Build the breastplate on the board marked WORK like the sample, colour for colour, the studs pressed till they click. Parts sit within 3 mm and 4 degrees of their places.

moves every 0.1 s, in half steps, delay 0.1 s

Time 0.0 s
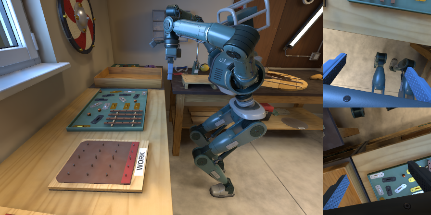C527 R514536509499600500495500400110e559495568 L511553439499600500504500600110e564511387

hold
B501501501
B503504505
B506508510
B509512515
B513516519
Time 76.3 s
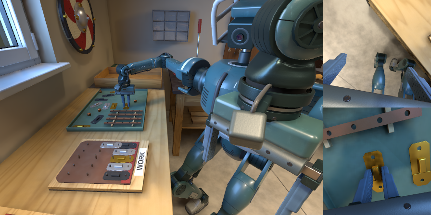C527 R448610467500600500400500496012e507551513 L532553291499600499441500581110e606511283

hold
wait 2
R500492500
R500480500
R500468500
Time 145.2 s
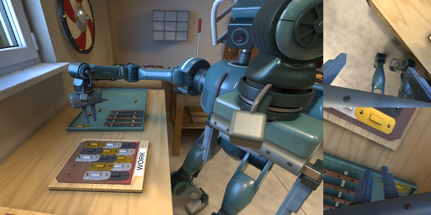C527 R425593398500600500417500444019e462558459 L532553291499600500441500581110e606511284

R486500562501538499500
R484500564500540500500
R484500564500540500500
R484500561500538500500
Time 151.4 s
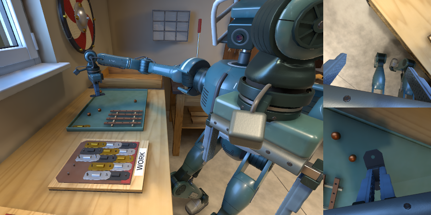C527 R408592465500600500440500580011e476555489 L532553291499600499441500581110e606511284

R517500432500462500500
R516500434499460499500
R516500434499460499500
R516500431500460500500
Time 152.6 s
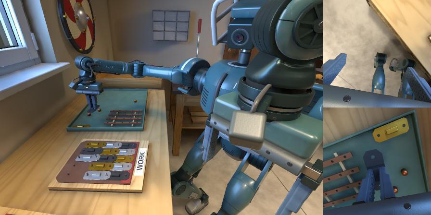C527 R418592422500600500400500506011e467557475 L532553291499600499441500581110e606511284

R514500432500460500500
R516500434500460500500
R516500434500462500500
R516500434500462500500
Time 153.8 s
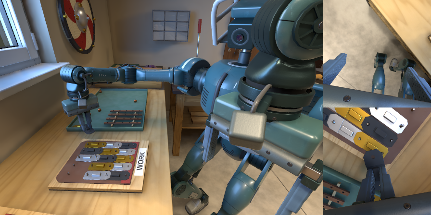C527 R428592379500600500432500427011e460556444 L532553291499600499441500581110e606511284

R514502435500462500500
R514504435500462500500
R516508434499460501500
R516514434499460501500
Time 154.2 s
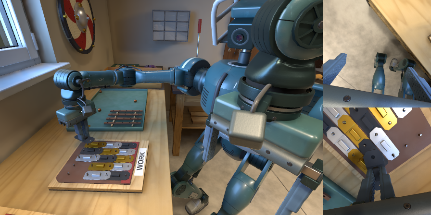C527 R431593365500600500456500410011e460555432 L532553291499600499441500581110e606511284

R514520435500462500500
R513528445500464500500
R510534456500466500500
R506536475499472501500
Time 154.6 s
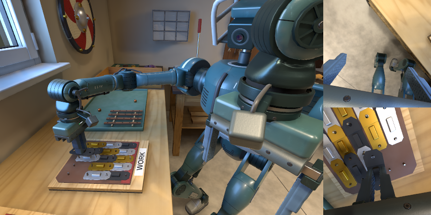C527 R434597352500600500483500402011e462556420 L532553291499600499441500581110e606511284

R504530487499480501500
R501516496499490499500
hold
R500500500500500500500
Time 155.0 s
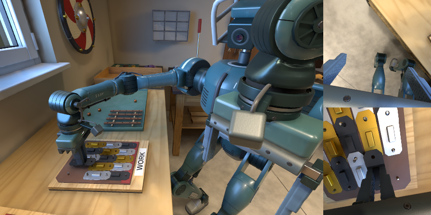C527 R435603348500600500498500400011e463558417 L532553291499600499441500581110e606511284

hold
hold
R497502500
hold
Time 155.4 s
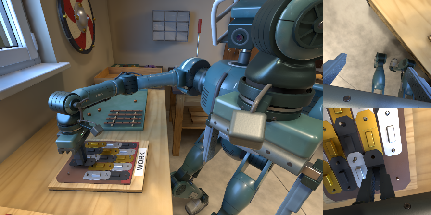C527 R435603348500600500498500400011e463558417 L532553291499600499441500581110e606511284

R499502499
hold
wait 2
R500502500
R500506500
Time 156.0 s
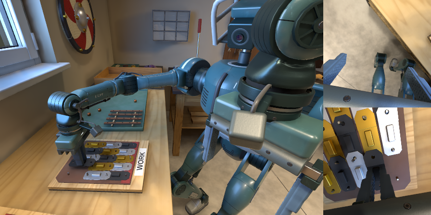C527 R434603348500600500498500400011e464558416 L532553291499600500441500581110e606511284

R500510500
R500512500
R500514500
R499514501
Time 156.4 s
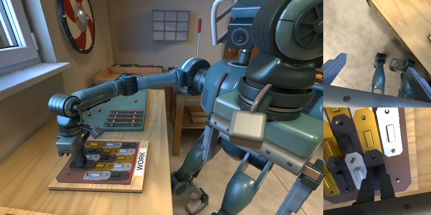C527 R434605348500600500498500400011e464560416 L532553291499600500441500581110e606511284

R499510501
R500506500
hold
hold
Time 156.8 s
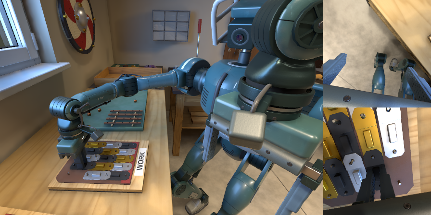C527 R434607348500600500498500400011e464560417 L532553291499600499441500581110e606511284

R500502500500500500510
R500502500500500500508
hold
R500500500
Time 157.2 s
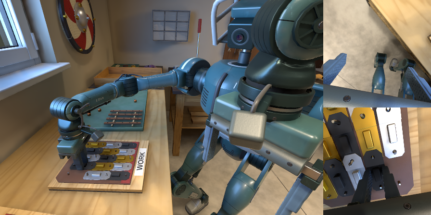C527 R434607348500600500498500400019e464560417 L532553291499600500441500581110e606511284

R500494500
R500486500
R500474500
R500464500
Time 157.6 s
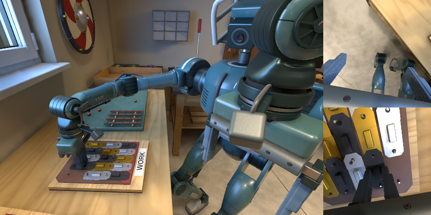C527 R434605348500600500498500400019e464559417 L532553291499600500441500581110e606511284

R496456510
R486452528500498500500
R473458555
R460470576500496500500
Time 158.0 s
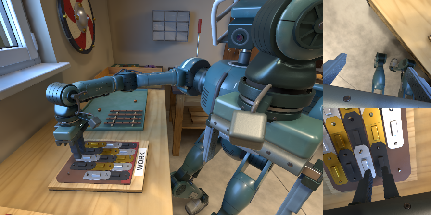C527 R432595354499600500499500400019e462555421 L532553291499600500441500581110e606511284

R455484590
R453492592501496499500
R453498592501496499500
R455500593500496500500
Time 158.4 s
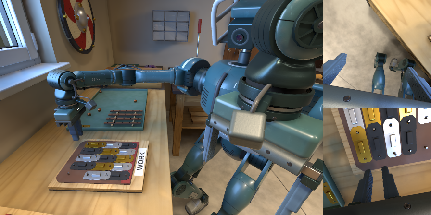C527 R423593371500600500501500400019e460554432 L532553291499600500441500581110e606511284

R453500595500496500500
R453502595500496500500
R453506592500496500500
R453512592
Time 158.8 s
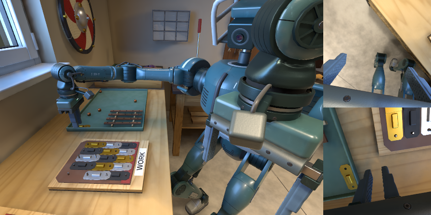C527 R413593390500600500504500400019e460554446 L532553291499600500441500581110e606511284

R457522585500498500500
R463536574500496500500
R473542555
R483542531
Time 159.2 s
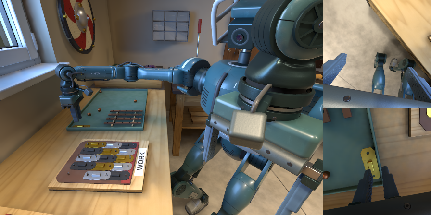C527 R405599407500600500507499400019e461556455 L532553291499600500441500581110e606511284

R494530511
R499514501
hold
R500500500
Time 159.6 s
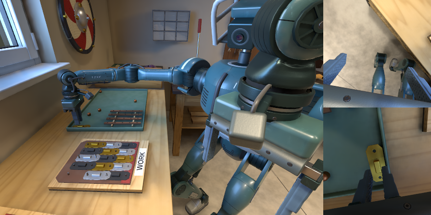C527 R403604410500600500507500400019e461558457 L532553291499600500441500581110e606511284

hold
R501502501
R504504501500504500500
R504508501500506500500
R503508500
R500512500
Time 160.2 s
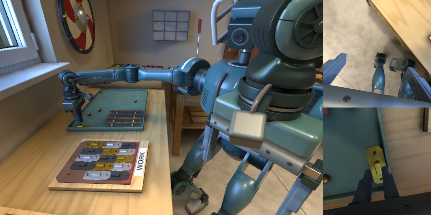C527 R404605410500600500504500400019e461559458 L532553291499600499441500581110e606511284

R500518500
R500522500
R500518500
R500512500
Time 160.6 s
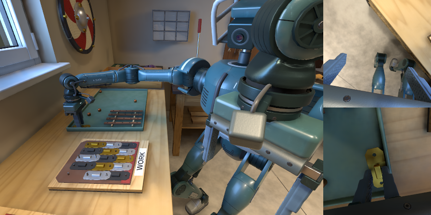C527 R404609410500600500504500400019e462560458 L532553291499600499441500581110e606511284

hold
R500502500
R500500500500500500481
hold
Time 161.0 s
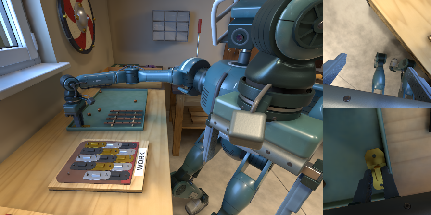C527 R404610410500600500504500400019e462560458 L532553291499600499441500581110e606511284

hold
hold
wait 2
R500492500
R500482500
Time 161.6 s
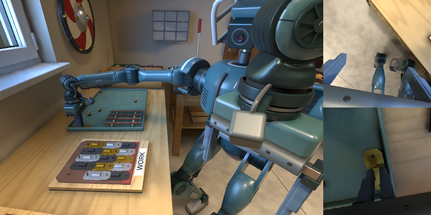C527 R404610410500600500504500400011e462560458 L532553291499600500441500581110e606511284

R500468500
R501458496
R507444482500502500500
R516436462
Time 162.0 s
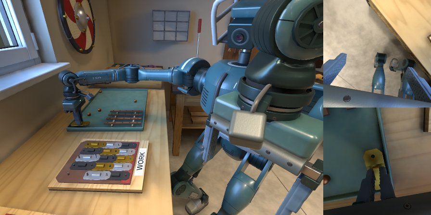C527 R404604410500600500504500400011e461558458 L532553291499600499441500581110e606511284

R528444432
R540464407501502499500
R544480394
R545492393500502500500
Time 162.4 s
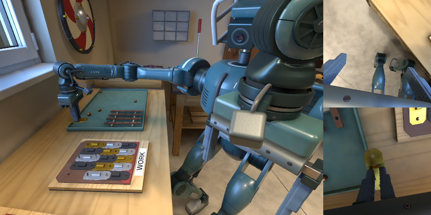C527 R410593397500600500503500400011e460554450 L532553291499600499441500581110e606511284

R544498394500502500500
R544500394500504500500
R545500393
R545500393499502501500
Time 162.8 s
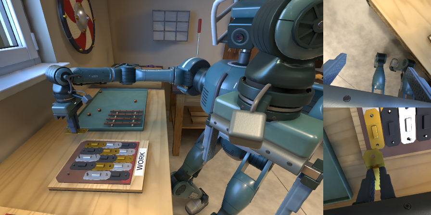C527 R419592374500600501501501400011e460553435 L532553291499600499441500581110e606511284

R544504394499502501500
R543512395
R540526404500502500500
R535538417
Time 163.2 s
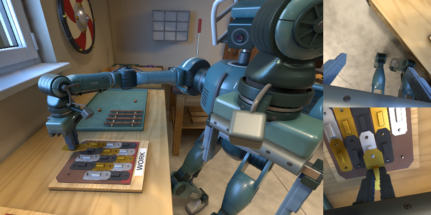C527 R430594349500600500499500400011e465553412 L532553291499600499441500581110e606511284

R524544445499502499500
R511540472
R503524492
R501510499
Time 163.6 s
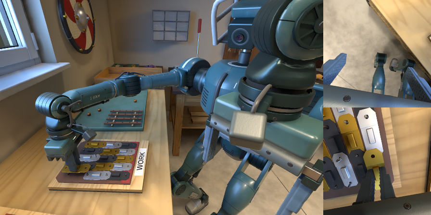C527 R434601339501600500498500400011e468555405 L532553291499600499441500581110e606511284

hold
hold
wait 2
R500502500
R500506500
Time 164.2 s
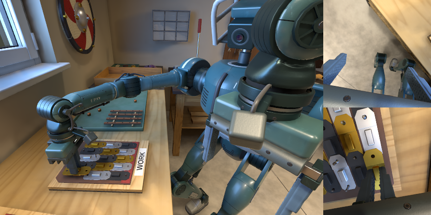C527 R434603339501600500498500400011e468556405 L532553291499600500441500581110e606511284

R500512500
R500514500
R500516500
R500514500
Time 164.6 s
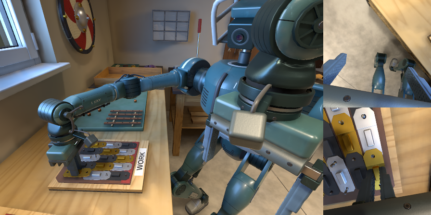C527 R434605339501600500498500400011e468557405 L532553291499600500441500581110e606511284

R500510500
R500506500
hold
hold
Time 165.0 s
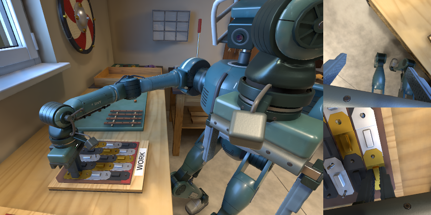C527 R434607339500600500498500400011e468558405 L532553291499600499441500581110e606511284

R500500500500500500510
R500500500500500500508
hold
hold
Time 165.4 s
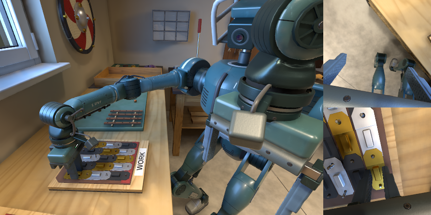C527 R434607339500600500498500400019e468558405 L532553291499600500441500581110e606511284

hold
R500492500
R500482500
R500468500
R500460503500500500517
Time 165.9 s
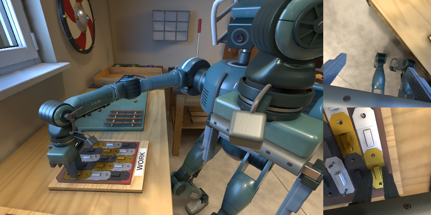C527 R434605339500600500498500400019e468557405 L532553291499600500441500581110e606511284

R504454524
R508454551
R511464579500498500500
R513478598
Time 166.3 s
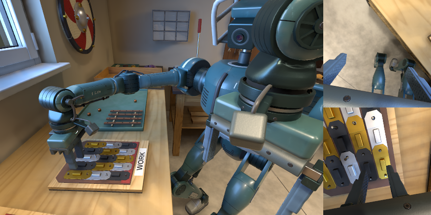C527 R435596344500600500498500400036e465554411 L532553291499600500441500581110e606511284

R515490609501498499500
R517496610
R518500609501498499500
R518500609
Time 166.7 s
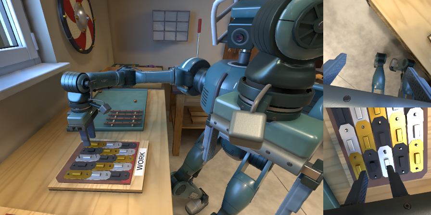C527 R438593368500600500499500400036e460556441 L532553291499600500441500581110e606511284

R517500610501498499500
R515502609
R515502609500498497500
R517502610
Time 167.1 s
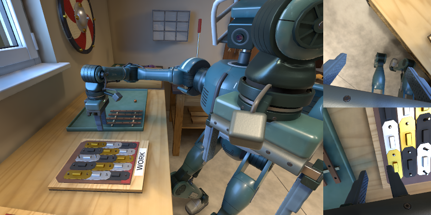C527 R441593391500600500500500400036e463557463 L532553291499600500441500581110e606511284

R517500610500498500500
R517500607
R515504606501498499500
R515510606501498499500
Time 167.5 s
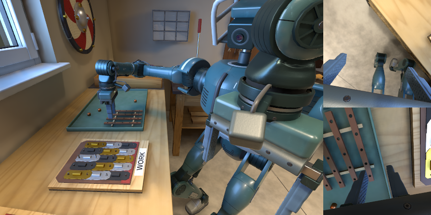C527 R445593411499600499502499400036e470557480 L532553291499600500441500581110e606511284

R514520599
R513528586500498500500
R508534557
R506534531
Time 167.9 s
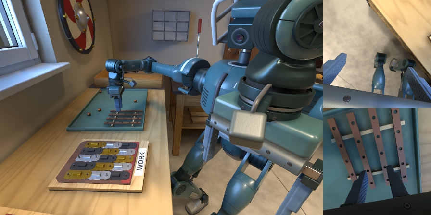C527 R447597432500600500503500400036e483555497 L532553291499600500441500581110e606511284

R501522513
hold
hold
hold
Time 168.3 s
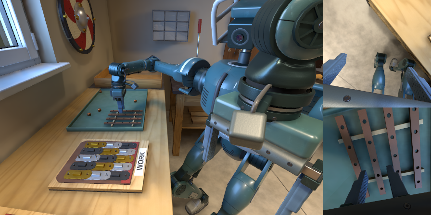C527 R448602436500600500504500400036e487554500 L532553291499600500441500581110e606511284

R499508501501500499487
R497516503
R499526501500502500500
R500528500
R500522500
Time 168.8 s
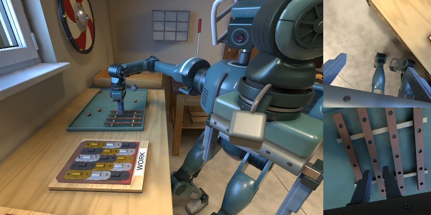C527 R448605437500600500503500400023e487554500 L532553291499600499441500581110e606511284

R500514500
hold
R500504500
hold
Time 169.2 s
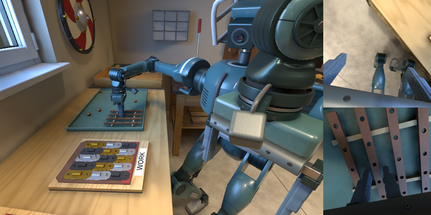C527 R448608437500600500503500400023e487554500 L532553291499600499441500581110e606511284

R500500500500500500477
R500500500
hold
hold
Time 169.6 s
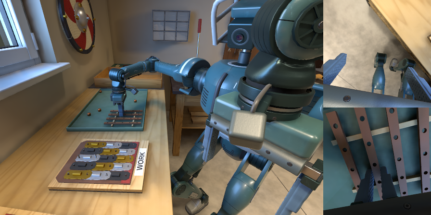C527 R448608437500600500503500400013e487554500 L532553291499600499441500581110e606511284

hold
hold
R500492500
R500482500
R500468500
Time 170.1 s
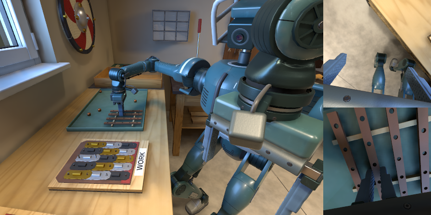C527 R448607437500600500503500400013e487554500 L532553291499600500441500581110e606511284

R500458497500502500500
R503454489500512500500
R509456475500524500500
R516464456501532499500
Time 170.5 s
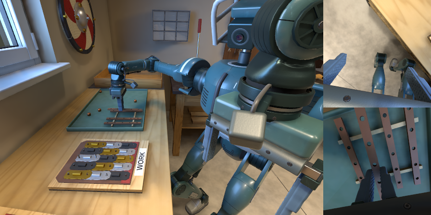C527 R448599435500600500497500400013e486554500 L532553291499600499441500581110e606511284

R520474441501538499500
R521484434500540500500
R524490431500540500500
R526494429500540500500e459502450
